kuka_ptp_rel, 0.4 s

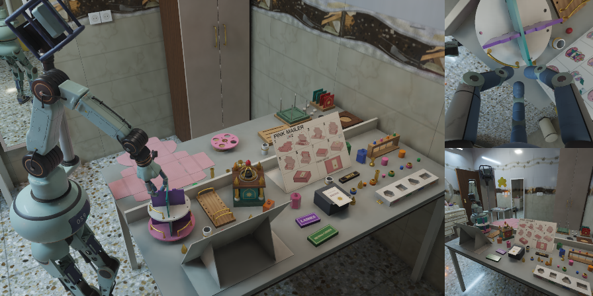R joints 0 13 110 10 42 17, 474 28 263, 15 12 -98, 90 -42 9, 18, tips 0 -17 146, 15 9 146, -15 8 147. Torso joints 308. Base. Camera 1098 -1049 1271, -25 79 -56, 96 28 -4

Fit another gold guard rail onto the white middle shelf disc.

PTP_REL {A1 -3.43, A2 1.12, A3 -2.51, A4 -6.87, A5 0.61, A6 -25.11}
GRIP(17.8)
